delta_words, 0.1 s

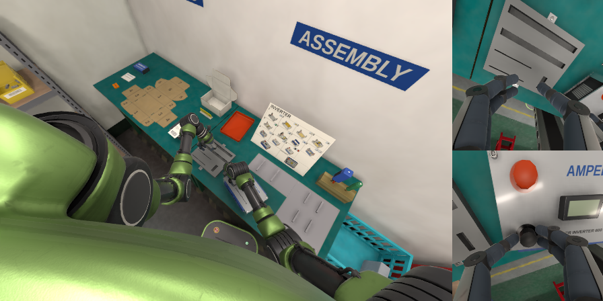R 32 930 323, 7 99 -8, 58 -11 -81, 27, tips 0 -22 144, 12 21 146, -12 23 147. L -111 866 495, 1 100 -1, 95 -1 -31, 30, tips 0 24 146, 12 -23 146, -12 -23 146. Base. Camera 1015, 0 87 49, 100 0 0

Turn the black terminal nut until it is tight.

R down 1 near 2 tipnear 1 ccw 25 open 3t500497501i500500500m500500500 L right 0 tipaway 0 open 1t500500499i500500500m500500500 B500500500
